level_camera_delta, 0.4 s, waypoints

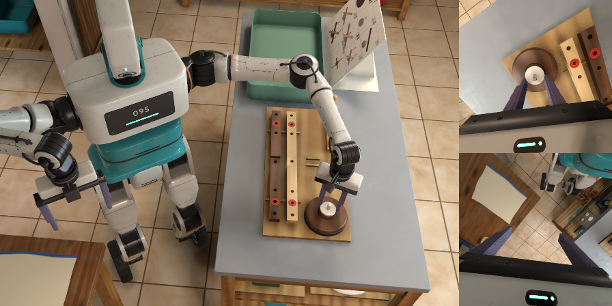R -362 1061 629, 0 100 0, 89 0 46, 128. L 335 1303 814, 0 100 0, -91 0 42, 45. Base. Camera 2225, 1 79 61, 100 -1 0

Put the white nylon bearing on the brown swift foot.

R500500500 L500509500500500500490 B500500500
